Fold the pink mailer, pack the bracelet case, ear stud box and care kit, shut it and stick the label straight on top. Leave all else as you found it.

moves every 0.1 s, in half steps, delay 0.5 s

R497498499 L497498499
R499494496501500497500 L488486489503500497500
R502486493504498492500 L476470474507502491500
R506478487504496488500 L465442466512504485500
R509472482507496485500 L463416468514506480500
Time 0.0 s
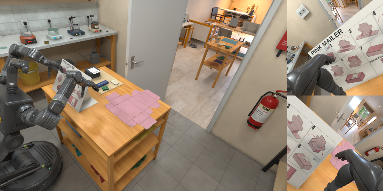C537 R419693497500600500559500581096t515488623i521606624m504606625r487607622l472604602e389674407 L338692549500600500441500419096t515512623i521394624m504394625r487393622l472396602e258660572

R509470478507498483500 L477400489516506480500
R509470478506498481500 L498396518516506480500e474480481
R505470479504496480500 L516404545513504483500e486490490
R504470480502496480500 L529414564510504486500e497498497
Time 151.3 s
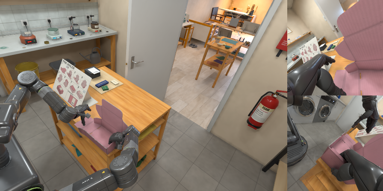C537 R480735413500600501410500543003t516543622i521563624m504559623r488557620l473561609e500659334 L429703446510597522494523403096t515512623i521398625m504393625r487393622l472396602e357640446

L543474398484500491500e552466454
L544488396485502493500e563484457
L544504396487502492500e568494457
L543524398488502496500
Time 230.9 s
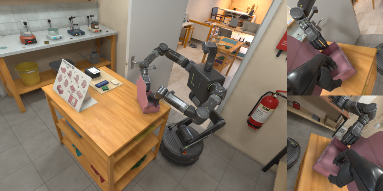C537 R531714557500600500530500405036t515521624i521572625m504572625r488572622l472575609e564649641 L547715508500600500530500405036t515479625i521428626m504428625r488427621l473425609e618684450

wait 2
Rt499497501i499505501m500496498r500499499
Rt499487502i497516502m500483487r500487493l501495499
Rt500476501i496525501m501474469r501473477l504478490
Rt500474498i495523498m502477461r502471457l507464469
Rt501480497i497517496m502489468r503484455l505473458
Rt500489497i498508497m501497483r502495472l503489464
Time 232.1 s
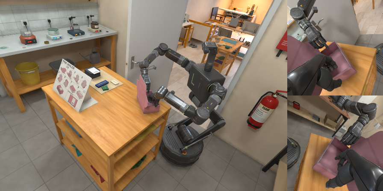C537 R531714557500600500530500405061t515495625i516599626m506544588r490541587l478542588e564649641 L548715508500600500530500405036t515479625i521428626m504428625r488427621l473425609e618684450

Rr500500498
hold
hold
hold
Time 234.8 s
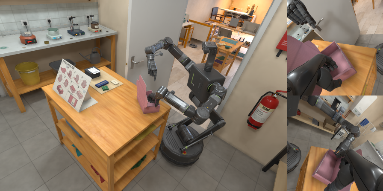C537 R542677561499600500530500405072t515488623i515605623m506544574r490540566l478539559e575632647 L548715508500600500530500405036t515479625i521428626m504428625r488427621l473425609e618684450

hold
hold
R504498499
R502496495498500501500
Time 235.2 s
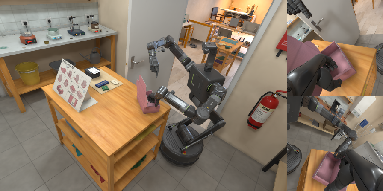C537 R543672561500600500530500405072t515488623i515605623m506544574r490540566l478539559e576631647 L548714508500600500530500405036t515479625i521428626m504428625r488427621l473425609e618684450

R504492486493500498500
R503486473487502498500e498498494
R506480462480504496500e497498492
R506472449475508496500e497498492
R505464441468510494500e495502491
R502454432463512492500e494500489
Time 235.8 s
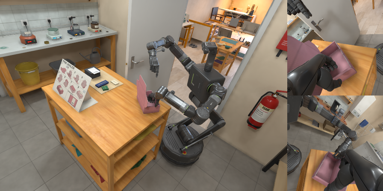C537 R543671560500600498530498405072t515488623i515605623m506544574r490540566l478539559e576631646 L548714508500600500530500405036t515479625i521428626m504428625r488427621l473425609e618684450

R498446427458516489500e493502487
R494436422453520487500e493502487
R487430422450526486500e493502487
R478420425449530482500e493502486
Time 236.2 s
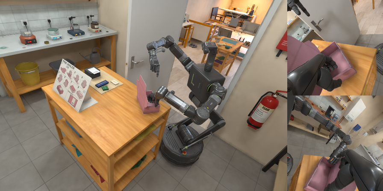C537 R544666550503598483526483405072t515487623i515605623m506544574r490540566l478539559e575630645 L548714508500600500530500405036t515479625i521428626m504428625r488427621l473425609e618684450

R469416430450534479500e491506486
R457416439451540475500e490506482
R445420447452546472500e492504482
R432428458455552467500e492504482
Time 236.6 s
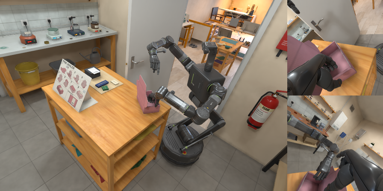C537 R543655534507589454511454412072t515487623i515606623m506544574r490540566l478539559e574630643 L548715508500600500530500405036t515479625i521428626m504428625r488427621l473425609e618684450

R424442471460554463500e489506481
R414458485464558458500
R413482499472562455500e488508479
R414506509480564450500e490508478
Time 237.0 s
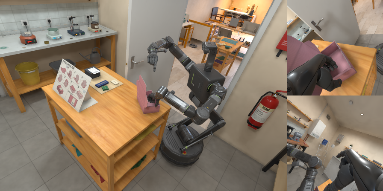C537 R534638520504568427481429432072t515487623i515606623m506544574r490540566l478539559e573630639 L548715508500600500530500405036t515479625i521428626m504428625r488427621l473425609e618684450

R421532517489562444500e490508478
R433556526497560442500e490508478
R450578532504558439500e491504474
R470594536510554437500e491506475
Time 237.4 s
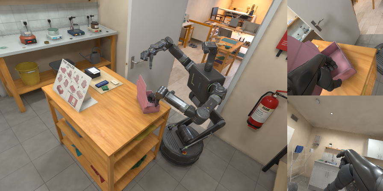C537 R518629516490550414441427465072t515487623i515606623m506544574r490540566l478539559e571631635 L548714508500600500530500405036t515479625i521428626m504428625r488427621l473425609e618684450

R489598540518550436500e493504473
R497580546523546445500e495502472
R493542553528542458500e500494468
R489504559530538470500e501492466
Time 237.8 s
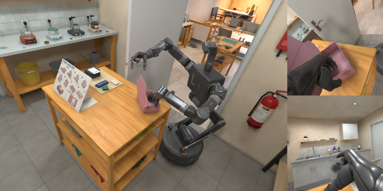C537 R503639520476554419410456497072t515487623i515606623m506544574r490540566l478539559e570632631 L548714508500600500530500405036t515479625i521428626m504428625r488427621l473425609e618684450

R492482562532534476500e503490465
R500478559530530477500e503492465
R509480556527526476500e506490468
R518482551523522475500e505490471
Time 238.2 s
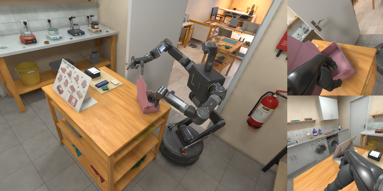C537 R501655529476573436403489524072t515487623i515606623m506544574r490540566l478539559e569632626 L548715508500600500530500405036t515479625i521428626m504428625r488427621l473425609e618684450

R524484545520518474500e505492473
R528486539519514474500e504494475
R531488534517510475500e505496479
R529488528514508478500e504498482
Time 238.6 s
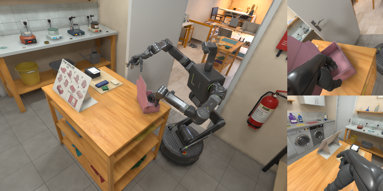C537 R500653541478587456409498542072t515487623i515606623m506544574r490540566l478539559e570630621 L548714508500600500530500405036t515479625i521428626m504428625r488427621l473425609e618684450

R525490523510506482500
R520492516508504487500
R517494511505502490500
R512496509
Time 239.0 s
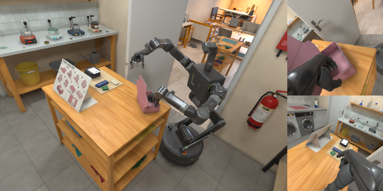C537 R505651549490595469414507551072t515487623i515606623m506544574r490540566l478539559e571628617 L548714508500600500530500405036t515479625i521428626m504428625r488427621l473425609e618684450

R506496504501500497500
hold
R503498501
hold
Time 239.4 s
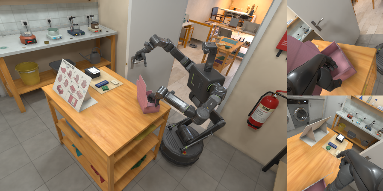C537 R510650553499597475417513554072t515487623i515606623m506544574r490540566l478539559e571628614 L548714508500600500530500405036t515479625i521428626m504428625r488427621l473425609e618684450

hold
hold
hold
R503498503
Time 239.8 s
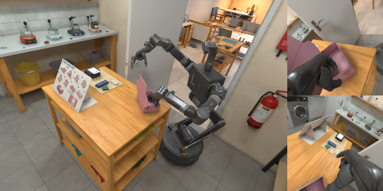C537 R510650553500597476417514554072t515487623i515606623m506544574r490540566l478539559e571628614 L548714508500600500530500405036t515479625i521428626m504428625r488427621l473425609e618684450

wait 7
R514508510t500507502i500494502 L500492511499500503500t500501500m500499500
R525522517499500503500t500513502i500486502 L497484522498500507500t500506500i500494500m500494500r500494500l500494500
R527546522t500516501i500483501 L494478538498500513500t500512500i500488500m500488500r500488500l500488500
R521568522499502503500t500512500i500488500 L494476549497500516500t500516500i500484500m500484500r500485501l500488500
R512586515t500510500i500490500 L492482556496498518500t500518500i500483500m500483500r500484500l500488498
R504592505t500511500i500489500 L488490557495498521500t500518500i500483500m500483500r500486500l500488496
R494590494t500506500i500495500e480536509 L490502556496500520500t500517498i499487499m500483500r500482500l500486494
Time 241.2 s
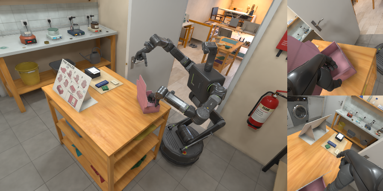C537 R512651554500597476417513554067t515491624i515602625m506544574r490540566l478539559e571628618 L547714509499600499530500405037t515479625i521427626m504427625r488427621l473425609e618683450

R487584488501500497500t500504500i500495500e482534496 L491510552496500518500i500492499r500487500l499489495
R481566481501498497500t500502500i500498500e483528483 L494514542497500516500i500496499
R481548481t500503500e485522476 L497514533498498513500
R487522488t500503500 L500508517i500498499
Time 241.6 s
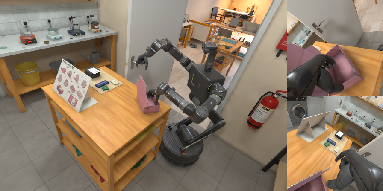C537 R515665557498597475417512555042t515508625i515584625m506544574r490540566l478539559e568634627 L545710518488599497531501405076t515499625i521407626m504408625r488408622l472409608e615682452

Rt500505499i500494499r500500499 L503504508
R502498499500500500500t500501500i500499500
Ri500501500
hold
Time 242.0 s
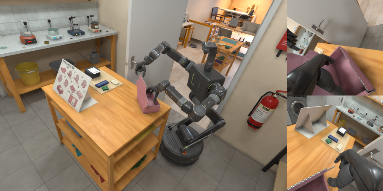C537 R512680555499597475417513555032t515513625i515578625m506544574r490540566l478539559e565640625 L542712527477597494530502405096t515512623i521396625m504394625r488393622l472397603e613683455

R503502501 L500510500
R504508501 L502534499500502500500
R504516501 L503556501
R503522501 L503570501e508530497
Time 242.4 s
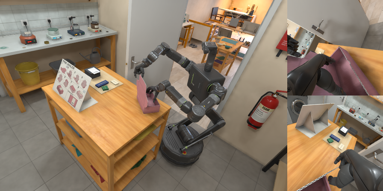C537 R510682554500597476417513555028t515517624i515575625m506544574r490540566l478539559e564640624 L542713529475597494531502405096t515512623i521398626m504394625r488393622l472397603e613684455

R503524501 L502570499
R503524501 L502572499
R503520501 L503562501
R503518501 L503546501
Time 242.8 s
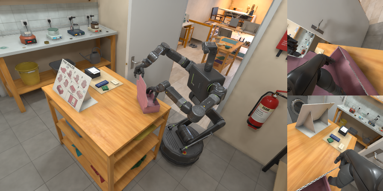C537 R511684554500597476417513554030t515516625i515577625m506544574r490540566l478539559e564641624 L542718529475597494531502405096t515512623i521399626m504394625r488393622l472397603e613687455

R500516500497504499500 L503530501
R497516499497508497500 L503520501
R490516495496516495500 L504516501i500495498
R480516492493526492500 L502516499i501494498
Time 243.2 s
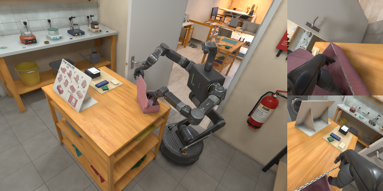C537 R511689554500597476417513554030t515516625i515577625m506544574r490540566l478539559e563643625 L542732529475597494530502405096t515512623i521399626m504394625r488393622l472397603e615693455

R469516490490536489500 Lt502498501i502493498
R464516487490540489500 Li502493498
R466514488493540492500e498508446 Li502494498
R475512490497540497500t501501500e500504445 Lt503497501
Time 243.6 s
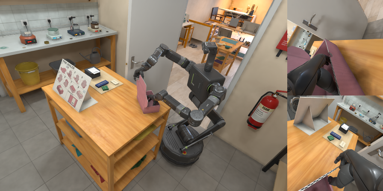C537 R510692553500597474419515557030t515516625i515577625m506544574r490540566l478539559e562645624 L542736529474596495530503405096t514514622i520399626m504394625r488393622l472397603e615695455

R485504493503542501500 L503514497
R496500495510540505500t502501500 Lt503496501
R504498494515540505500t503501500 Lt503495502i501500500
R511496494517540507500t504501500
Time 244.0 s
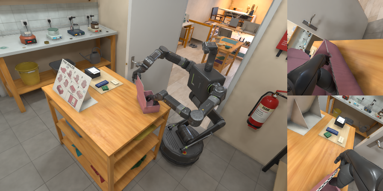C537 R504695551500595469436524573030t514516625i515577625m506544574r490540566l478539559e561649615 L542737529474596494530502405096t514514622i521394624m504394625r488393622l472397603e615695455

R515494495517540507500t505501500 Lt504495502i501501500
R517494494519540506500t506501500 Lt504495502i501502501
R516494492518538509500t506500500 Lt504494502
R518494490518536515500t507499500i499499500 Li500503501m500501500
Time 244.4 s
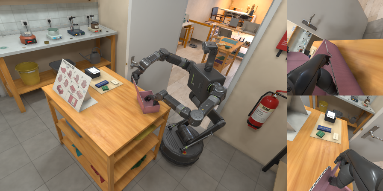C537 R502696550492596472457522588030t512516624i515577625m506544574r490540566l478539559e562649604 L542737529474596494530502405096t514514622i521391623m504393625r488393622l472397603e615695455

R519494487515534520500t507498501 Lt505494502
R519496487517534524500 Li500503501
R517496483516532526500t507496501 Lt505493503i501504502
R516498480514530529500e527510438 Lt505492503m501501501e504508499
